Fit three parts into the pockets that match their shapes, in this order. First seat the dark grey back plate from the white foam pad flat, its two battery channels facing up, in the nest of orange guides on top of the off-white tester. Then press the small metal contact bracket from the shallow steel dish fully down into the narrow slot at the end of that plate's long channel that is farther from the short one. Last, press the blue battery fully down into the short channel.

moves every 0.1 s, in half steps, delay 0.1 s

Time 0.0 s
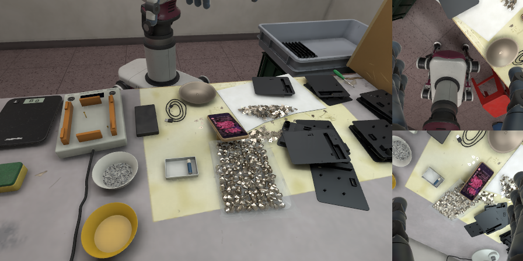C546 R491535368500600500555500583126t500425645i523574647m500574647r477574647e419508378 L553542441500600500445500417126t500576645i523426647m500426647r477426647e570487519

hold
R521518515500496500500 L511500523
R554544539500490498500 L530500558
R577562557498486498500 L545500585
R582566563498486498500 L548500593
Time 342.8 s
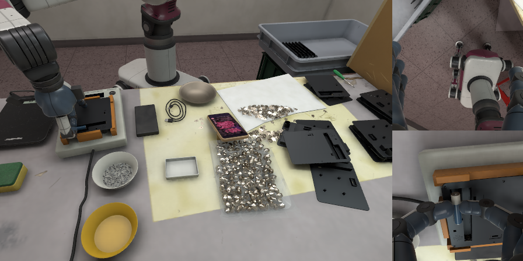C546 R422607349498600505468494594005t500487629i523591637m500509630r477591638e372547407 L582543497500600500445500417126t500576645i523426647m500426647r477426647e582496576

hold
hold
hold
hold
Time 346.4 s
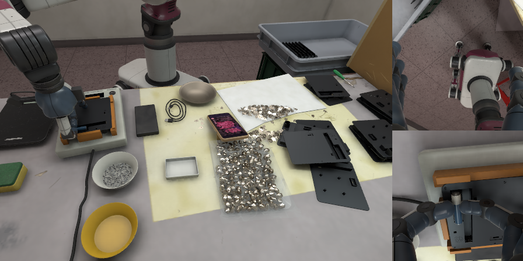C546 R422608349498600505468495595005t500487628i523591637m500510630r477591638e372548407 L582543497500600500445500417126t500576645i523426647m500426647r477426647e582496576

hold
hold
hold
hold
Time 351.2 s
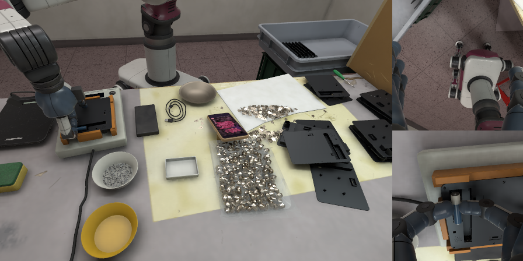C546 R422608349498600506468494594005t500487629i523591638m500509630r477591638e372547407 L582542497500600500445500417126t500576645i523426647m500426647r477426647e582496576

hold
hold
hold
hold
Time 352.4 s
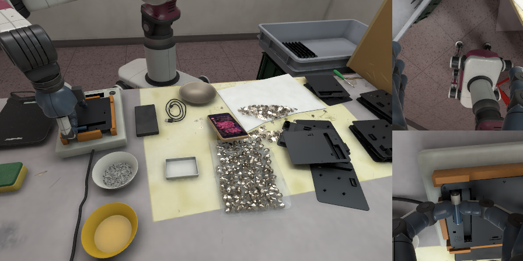C546 R422608349498600505468495595005t500487629i523591638m500509630r477591638e372548407 L582542497500600500445500417126t500576645i523426647m500426647r477426647e582496576

R502500500m500497499
hold
hold
hold
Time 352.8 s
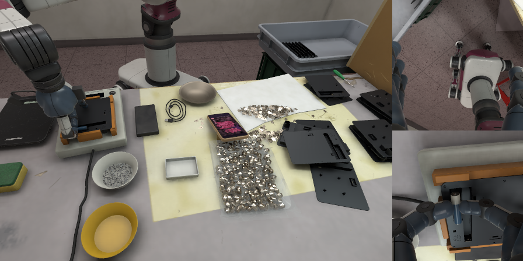C546 R422607349498600505468495594005t500487629i523591638m500509630r477591638e372548407 L582542497500600500445500417126t500576645i523426647m500426647r477426647e582496576

hold
hold
hold
hold
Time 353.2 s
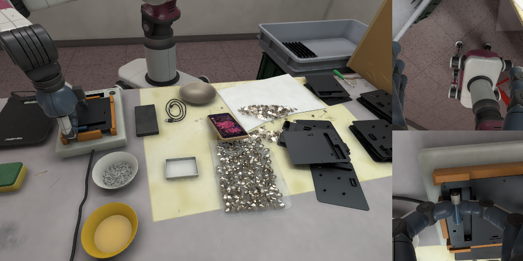C546 R422607349498600505468495594005t500487629i523591638m500509630r477591638e372548407 L582542497500600500445500417126t500576645i523426647m500426647r477426647e582496576

hold
hold
hold
hold
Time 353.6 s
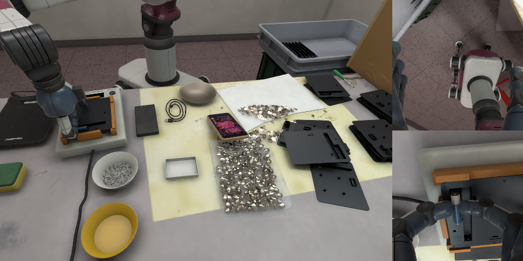C546 R422607349498600505468495594005t500487629i523591638m500509630r477591638e372548407 L582542497500600500445500417126t500576645i523426647m500426647r477426647e582496576

hold
hold
hold
hold
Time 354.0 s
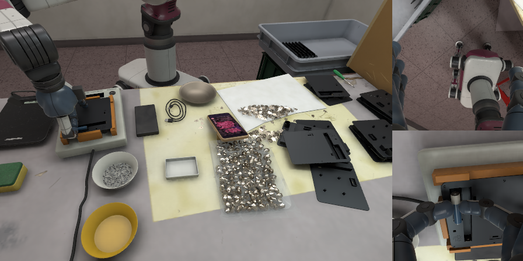C546 R422607349498600505468495594005t500487629i523591638m500509630r477591638e372548407 L582542497500600500445500417126t500576645i523426647m500426647r477426647e582496576

hold
hold
hold
hold
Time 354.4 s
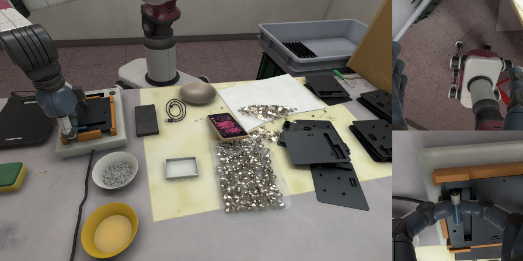C546 R422607349498600505468495594005t500487629i523591638m500509630r477591638e372548407 L582542497500600500445500417126t500576645i523426647m500426647r477426647e582496576

hold
hold
hold
hold
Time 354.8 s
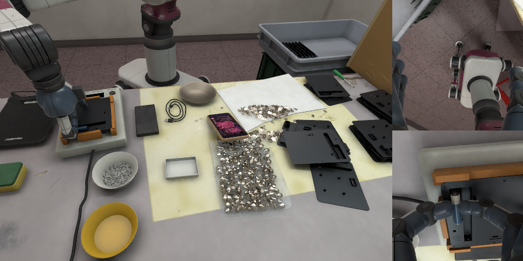C546 R422607349498600505468495594005t500487629i523591638m500509630r477591638e372548407 L582543497500600500445500417126t500576645i523426647m500426647r477426647e582496576

hold
hold
hold
hold
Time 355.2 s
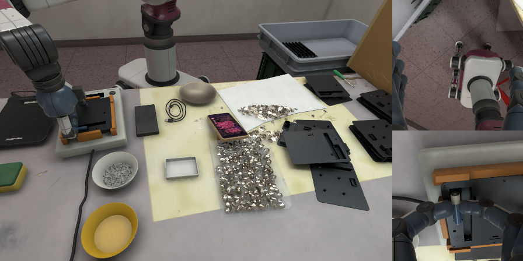C546 R422607349498600505468495594005t500487629i523591638m500509630r477591638e372548407 L582543497500600500445500417126t500576645i523426647m500426647r477426647e582496576

hold
hold
hold
hold
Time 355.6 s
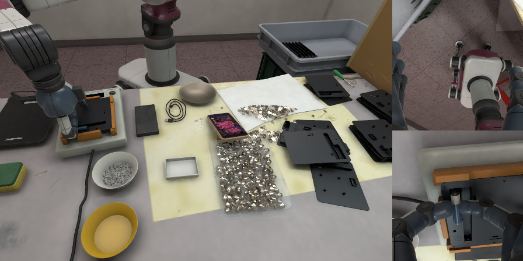C546 R422607349498600505468495594005t500487629i523591638m500509630r477591638e372548407 L582543497500600500445500417126t500576645i523426647m500426647r477426647e582496576

hold
hold
hold
hold
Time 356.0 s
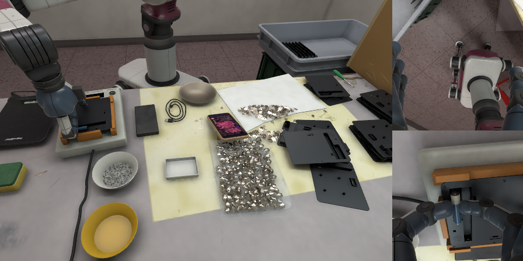C546 R422607349498600505468495594005t500487629i523591638m500509630r477591638e372548407 L582543497500600500445500417126t500576645i523426647m500426647r477426647e582496576

hold
hold
hold
hold
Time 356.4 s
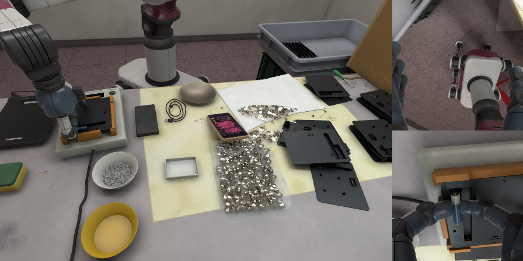C546 R422607349498600505468495594005t500487629i523591638m500509630r477591638e372548407 L582543497500600500445500417126t500576645i523426647m500426647r477426647e582496576

hold
hold
hold
hold
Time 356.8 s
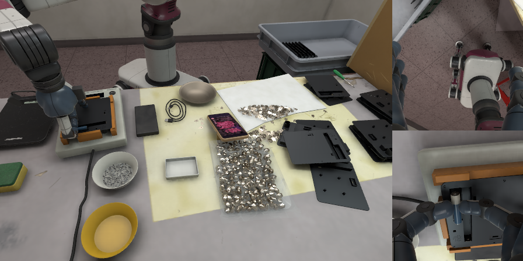C546 R422607349498600505468495594005t500487629i523591638m500509630r477591638e372548407 L582543497500600500445500417126t500576645i523426647m500426647r477426647e582496576

hold
hold
hold
hold
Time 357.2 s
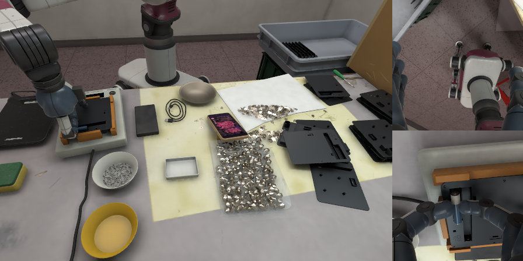C546 R422607349498600505468495594005t500487629i523591638m500509630r477591638e372548407 L582543497500600500445500417126t500576645i523426647m500426647r477426647e582496576

Rm500498499
Rt500501500m500499500
Rt500499500m500501500
Rt500497500m500503500
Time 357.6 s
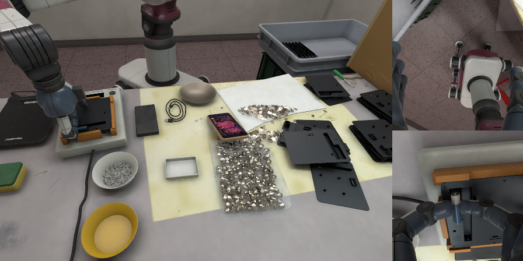C546 R422607349498600505468495594005t500487629i523591638m500509630r477591638e372548407 L582543497500600500445500417126t500576645i523426647m500426647r477426647e582496576

Rt500496500
hold
hold
Rm500501500
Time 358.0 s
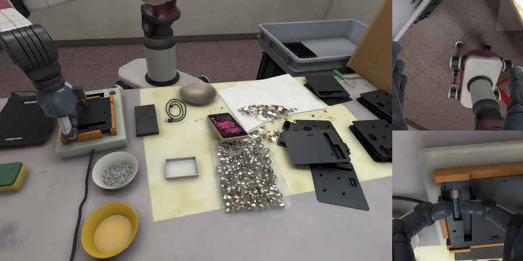C546 R422607349498600505468495594010t500484628i523591638m500512630r477591638e372548407 L582542497500600500445500417126t500576645i523426647m500426647r477426647e582496576

Rt500498501
Rt500498501
Rt500497501
hold
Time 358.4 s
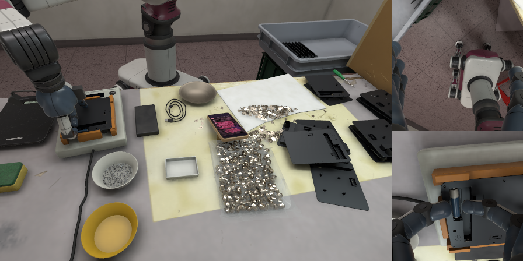C546 R422607349498600505468495594011t500484628i523591638m500512630r477591638e372548407 L582542497500600500445500417126t500576645i523426647m500426647r477426647e582496576

hold
Rt500498502
hold
hold
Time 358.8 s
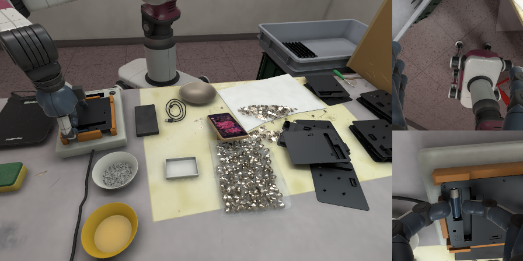C546 R422607349498600505468495594012t500483628i523591638m500512630r477591638e372548407 L582542497500600500445500417126t500576645i523426647m500426647r477426647e582496576

hold
hold
hold
hold
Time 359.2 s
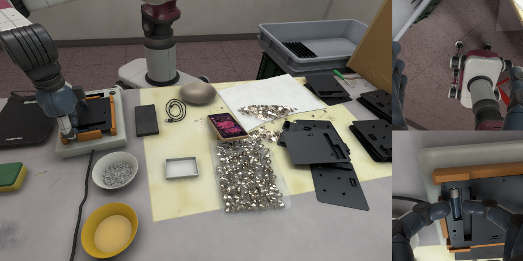C546 R422607349498600505468495594012t500483629i523591638m500512630r477591638e372548407 L582543497500600500445500417126t500576645i523426647m500426647r477426647e582496576

hold
hold
hold
hold
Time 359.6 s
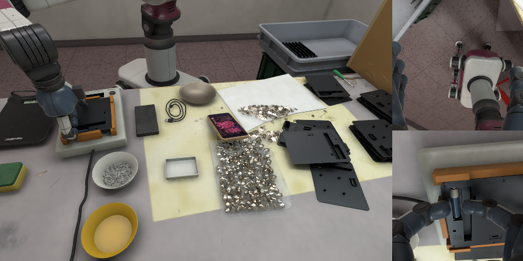C546 R422607349498600505468495594012t500483629i523591638m500512630r477591638e372548407 L582543497500600500445500417126t500576645i523426647m500426647r477426647e582496576

Rt500499502
hold
hold
hold
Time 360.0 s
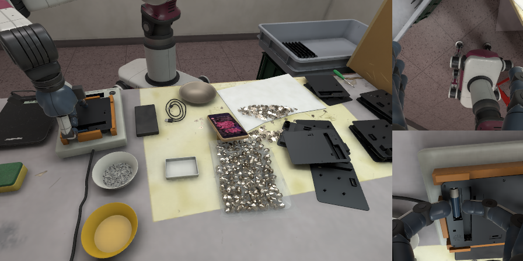C546 R422607349498600505468495594012t500483629i523591638m500512630r477591638e372548407 L582543497500600500445500417126t500576645i523426647m500426647r477426647e582496576

R500490498
R502476496498500500500
R510466493494500498500t500501500i500503498m500501500r500503498
R515466491492500498500t500502499i500507495r500507495
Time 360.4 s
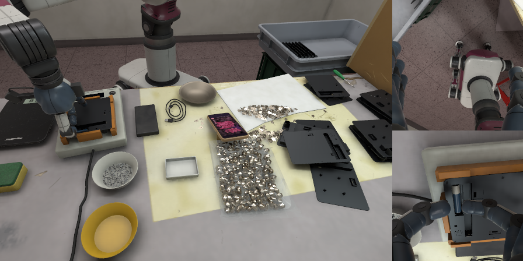C546 R423603348499600503468497595013t500483630i523592638m500513630r477591638e372547407 L582543497500600500445500417126t500576645i523426647m500426647r477426647e582496576

R512478493i500509493m500501500r500509493
R504492496i500507494m500501500r500507494
Ri500505496r500505496
Ri500503497r500503497
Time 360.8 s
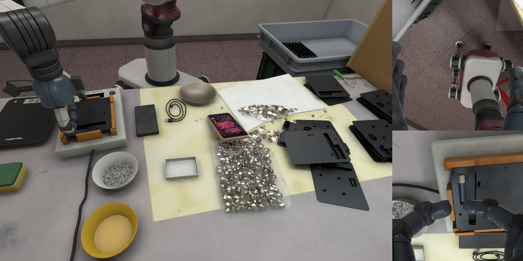C546 R425600347500600501468499595012t500484629i523600631m500514630r477600631e372547406 L582543497500600500445500417126t500576645i523426647m500426647r477426647e582496576

Ri500502498r500502498
hold
Rt500504502i500496504m500499503r500496504
Rt500518508i500473518m500498512r500473518
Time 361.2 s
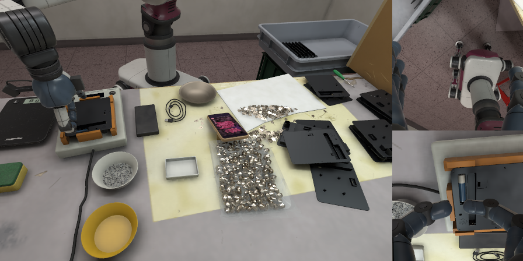C546 R425600347500600501468499595012t500485630i523602630m500514631r477602630e372547406 L582542497500600500445500417126t500576645i523426647m500426647r477426647e582496576

Rt500535508i500439527m500500520r500439527
Rt500547500i500429523m500495519r500430523
Rt500543491i500443509m500494512r500443509
Ri500470501m500490504r500470501
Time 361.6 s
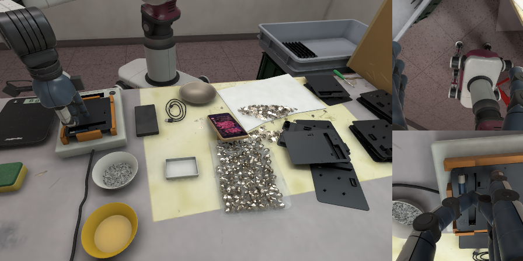C546 R425600347500600501468499595000t500517644i523531658m500526657r477532658e372547406 L582543497500600500445500417126t500576645i523426647m500426647r477426647e582496576

Rt500520487i500484499m500491500r500484499
Rt500515489i500494499m500485498r500488498
Rt500503495i500487491m500474490r500480488
Rt500489501i500491474m500475474r500489473
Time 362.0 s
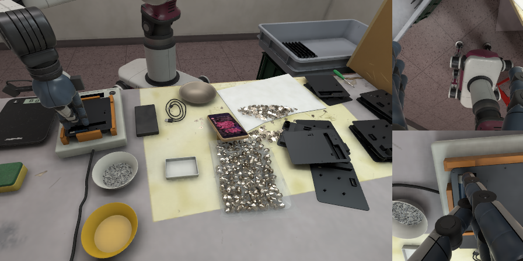C546 R425600347500600501468499595000t500521643i523510656m500530657r477509654e372547406 L582543497500600500445500417126t500576645i523426647m500426647r477426647e582496576

Rt500479503i500500457m500482457r500501458
Rt500482501i500509464m500484459r500510466
Rt500484503i500510480m500486469r500510479
Rt500490501i500506492m500497488r500504492
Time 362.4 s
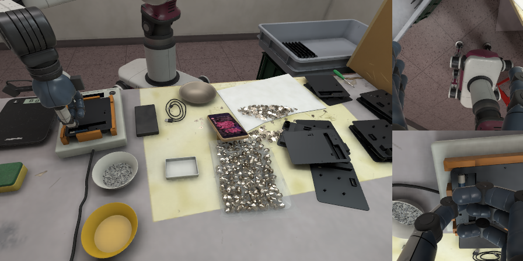C546 R425600347500600501468499595000t500503644i523509612m500513614r477509610e372547406 L582543497500600500445500417126t500576645i523426647m500426647r477426647e582496576

Ri500503496m500501497r500503497
Rt500496501i500502497m500500496
Rm500499496
Rt500500501m500499497
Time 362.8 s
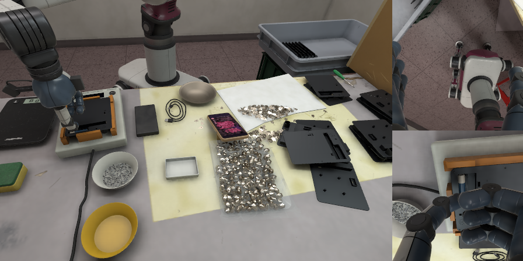C546 R425600347500600501468499595000t500499644i523511608m500513610r477511609e372547406 L582543497500600500445500417126t500576645i523426647m500426647r477426647e582496576

hold
Rm500499499
hold
Rt500501501m500499499
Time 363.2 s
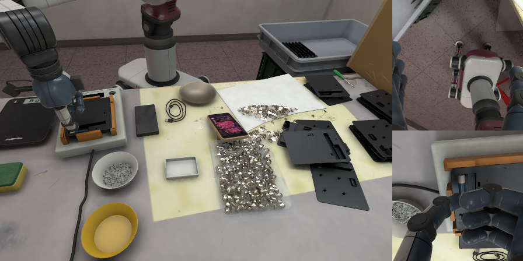C546 R425600347500600501468499595000t500499644i523511608m500512609r477511609e372547406 L582543497500600500445500417126t500576645i523426647m500426647r477426647e582496576

hold
hold
hold
hold
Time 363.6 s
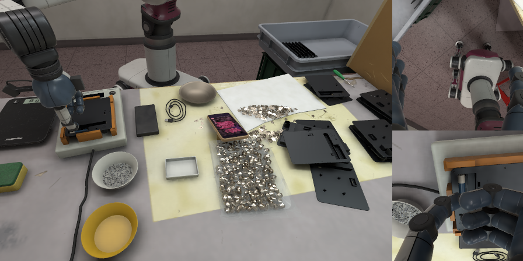C546 R425600347500600501468499595000t500500645i523511608m500512608r477511609e372547406 L582543497500600500445500417126t500576645i523426647m500426647r477426647e582496576

hold
hold
hold
hold
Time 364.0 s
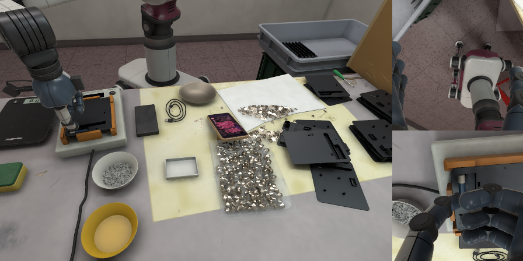C546 R425600347500600501468499595000t500500645i523511608m500512608r477511609e372547406 L582543497500600500445500417126t500576645i523426647m500426647r477426647e582496576

R500506504488500495500
R498512508478500493500
R495514512473500490500
R495514510475500490500
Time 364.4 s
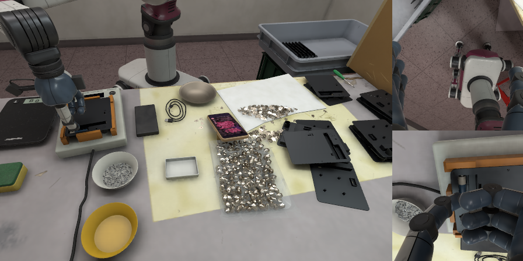C546 R424602348504599486468515594000t500500645i523511608m500512608r477511609e368550413 L582542497500600500445500417126t500576645i523426647m500426647r477426647e582496576

R498510506482498493500
R500504502
hold
hold
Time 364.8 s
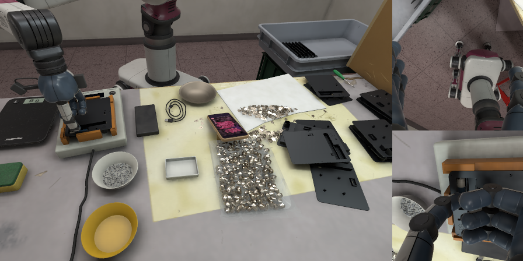C546 R424603349507598481468521592000t500500645i523511608m500512608r477511609e366552418 L582543497500600500445500417126t500576645i523426647m500426647r477426647e582496576

hold
hold
R500502500
R500504500
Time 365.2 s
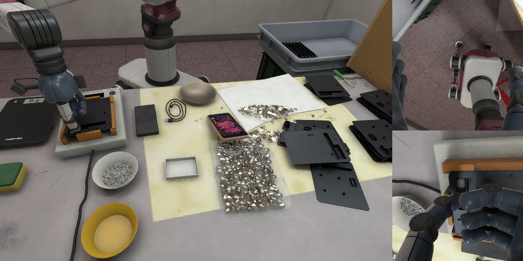C546 R424604349507598481468520592000t500500645i523511608m500512608r477511609e366552418 L582543497500600500445500417126t500576645i523426647m500426647r477426647e582496576

R500506500
R500506500
R500506500
R500508500
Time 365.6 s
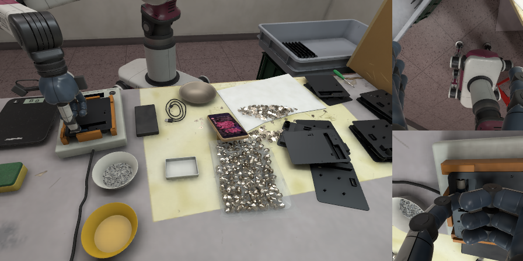C546 R424604349507598481468521592000t500500645i523511608m500512608r477511609e366552418 L582542497500600500445500417126t500576645i523426647m500426647r477426647e582496576

R500510500
R500500500
hold
hold
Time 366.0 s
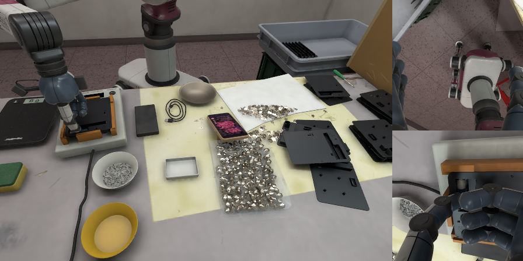C546 R424604349507598481468520592000t500500645i523511608m500512608r477511609e366552418 L582543497500600500445500417126t500576645i523426647m500426647r477426647e582496576

hold
hold
hold
hold
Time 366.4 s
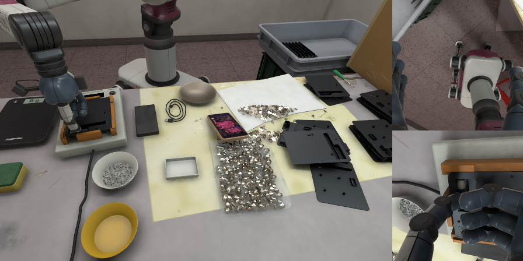C546 R424604349507598481468520592000t500500645i523511608m500512608r477511609e366552418 L582543497500600500445500417126t500576645i523426647m500426647r477426647e582496576

hold
hold
R498500504500502500500
R498500506t500499500
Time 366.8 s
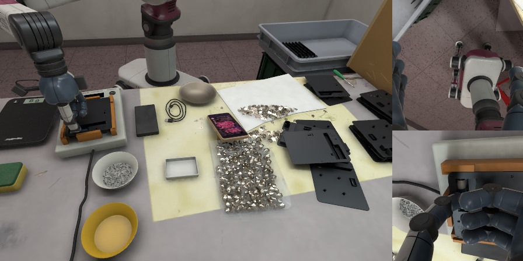C546 R424604349507598481468520592000t500500645i523511608m500512608r477511609e366552418 L582543497500600500445500417126t500576645i523426647m500426647r477426647e582496576

R498502504
R498504502
R498506500
R500508500
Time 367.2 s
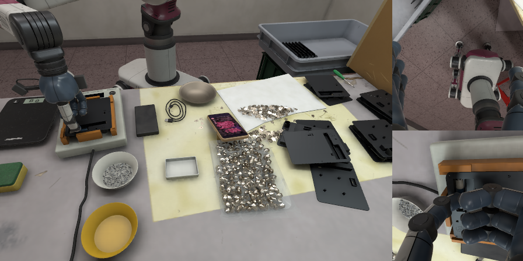C546 R424604350507598480468521593000t500499645i523511608m500512608r477511609e366552419 L582543497500600500445500417126t500576645i523426647m500426647r477426647e582496576

Rt500501500
Rt500501500
hold
hold
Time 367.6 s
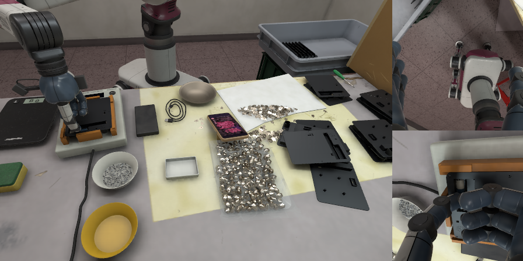C546 R424604349507598480468521593000t500499645i523511608m500512608r477511609e366552419 L582543497500600500445500417126t500576645i523426647m500426647r477426647e582496576

hold
hold
Rt500502500
hold
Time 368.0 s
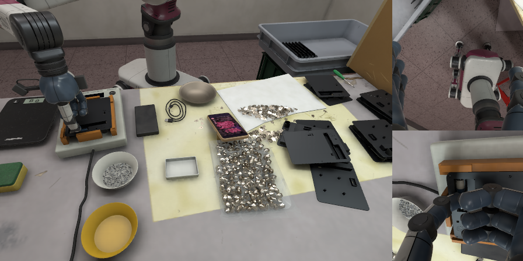C546 R424604349507598480468521593000t500499645i523511608m500512608r477511609e366552419 L582543497500600500445500417126t500576645i523426647m500426647r477426647e582496576

hold
hold
hold
R498490502
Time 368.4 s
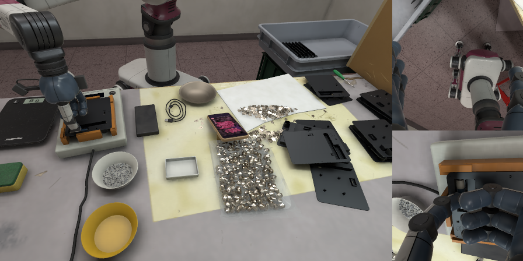C546 R424604349507598480468521593000t500499645i523511608m500512608r477511609e366552419 L582543497500600500445500417126t500576645i523426647m500426647r477426647e582496576

R500470502t500503499
R504442498510500503500t500501500
R510422501520500507500
R514410499527500510500t500499500
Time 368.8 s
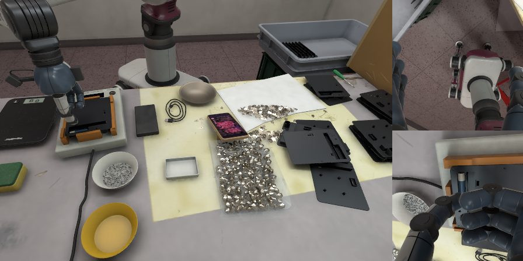C546 R424594350505599487468514594000t500501645i523511608m500512608r477511609e367549414 L582542497500600500445500417126t500576645i523426647m500426647r477426647e582496576

R514410499527500510500
R510440499520500507500e527468454
R506476500
hold
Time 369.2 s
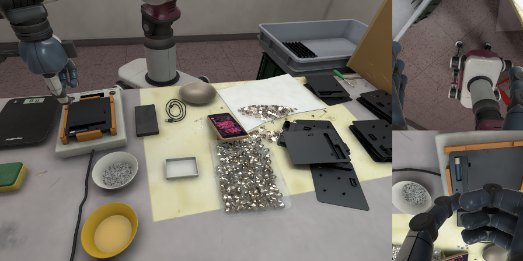C546 R426582350500600500468500595000t500500645i523511608m500512608r477511609e372544405 L582542497500600500445500417126t500576645i523426647m500426647r477426647e582496576

hold
hold
hold
Rt500495502i500501505m500501505r500501505
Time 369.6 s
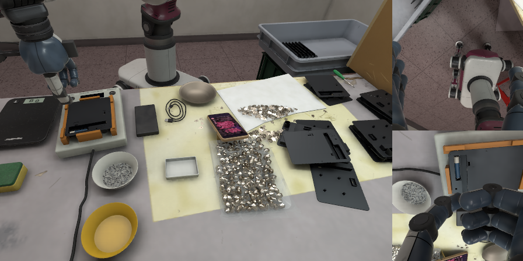C546 R427582350500600500468500595000t500500645i523511608m500512608r477511609e373544405 L582542497500600500445500417126t500576645i523426647m500426647r477426647e582496576

Rt500475507i500511523m500511523r500511523
Rt500453507i500536537m500536537r500536537
Rt500440501i500553531m500552531r500553531
Rt500447495i500547515m500546515r500546514
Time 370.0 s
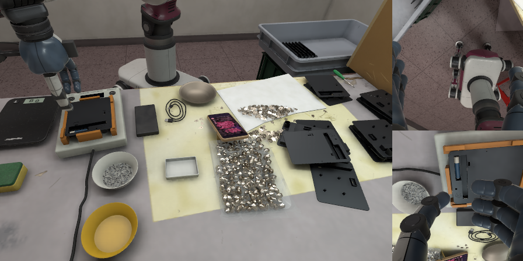C546 R427582350500600500468500595064t500462653i523544645m500544645r477544646e373544405 L582542497500600500445500417126t500576645i523426647m500426647r477426647e582496576

Rt500462492i500526502
Ri500511499m500511499r500512499
Ri500506499m500506499r500507499
Rm500504499
